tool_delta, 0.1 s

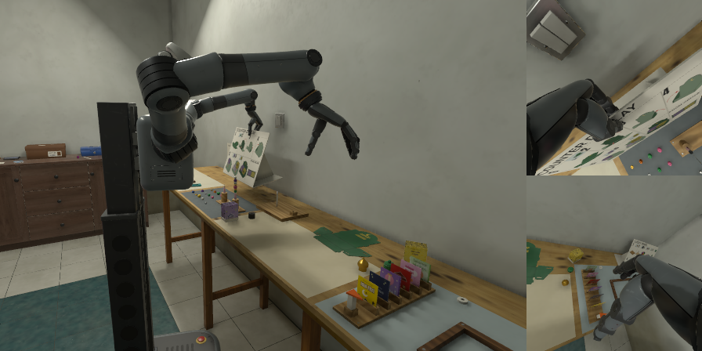R 186 116 841, 0 100 0, 98 0 -19, 96, tips 17 -13 122, 29 106 123, 6 107 125, -18 107 121. L -65 153 1813, -36 91 -19, -81 -41 -42, 0, tips 17 -35 123, 24 -49 124, 6 -49 124, -13 -49 121. Base. Camera 518, 0 21 98, 100 -2 0

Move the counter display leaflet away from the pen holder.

R499500500 L490488533500500500500t504475490i499516492m500503498r500503499 B500500500
